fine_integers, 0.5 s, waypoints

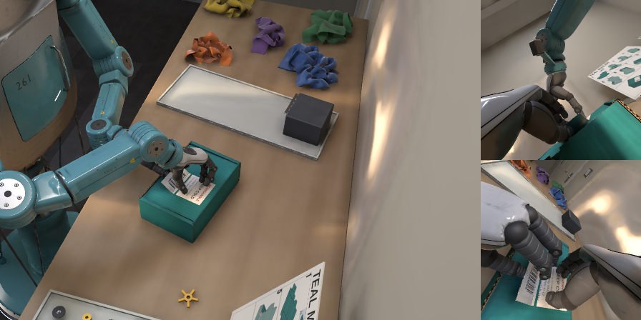R 549 -44 950, 12 -6 -99, 57 82 2, 39, tips 15 20 124, 21 73 125, 4 74 125. L 489 -35 960, 85 -15 -50, -49 6 -87, 17, tips 15 -30 125, 21 -62 125, 5 -62 125. Base. Camera 838 -803 1883, -16 68 -72, 95 30 7
54928,-4431,94974,8924,28666,-375,3921,1546,1968,12426,2148,7332,12496,429,7448,12490,48942,-3486,95973,-14909,17217,-10222,1726,1519,-2953,12502,2131,-6164,12537,459,-6193,12514,0,0,0

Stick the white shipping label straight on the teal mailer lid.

54762,-4515,94097,8902,28743,-609,4657,1446,1668,12426,2253,8221,12692,427,7462,12495,48333,-3296,95873,-14914,17222,-10212,1665,1491,-3050,12507,2129,-6172,12536,462,-6127,12516,-4,3,1
